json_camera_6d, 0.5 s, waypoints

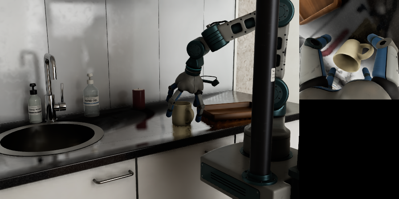R 134 34 1381, -17 85 50, -73 23 -64, 139, tips 0 -78 158, 80 0 158, 0 80 158, -80 0 158. Camera 1286, -2 -98 -20
{"arm": {"position": [0.134, 0.034, 1.381], "rotation": [0.663, 0.470, -0.582, -0.729, 0.232, -0.644], "gripper": 0.139, "thumb": [0.000, -0.078, 0.158], "index": [0.080, 0.000, 0.158], "middle": [0.000, 0.080, 0.158], "ring": [-0.080, 0.000, 0.158]}}

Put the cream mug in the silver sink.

{"arm": {"position": [0.134, 0.038, 1.382], "rotation": [0.890, 0.336, -0.308, -0.429, 0.387, -0.817], "gripper": 0.105, "thumb": [0.000, -0.062, 0.158], "index": [0.060, 0.000, 0.158], "middle": [0.000, 0.064, 0.158], "ring": [-0.061, 0.000, 0.158]}}
